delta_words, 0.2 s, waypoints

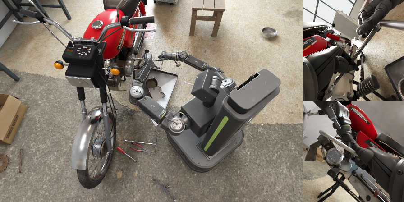R -38 1212 1025, -84 54 -3, -54 -84 2, 0, tips 55 81 66, 19 35 49, 4 41 52, -10 35 39, -24 36 40. L -115 1204 1021, -24 91 35, -16 32 -94, 0, tips 10 -47 98, 17 -26 95, 5 -38 50, -8 -36 47, -18 -35 43. Base. Camera 1551, -7 88 47, 100 7 0

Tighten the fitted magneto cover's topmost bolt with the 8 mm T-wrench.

R left 1 away 1 tipaway 0 open 1t499499502i500503499m500501496r500502500l499501499 L right 0 tipaway 0t510474482i507526469m500500503r500500500l500501500
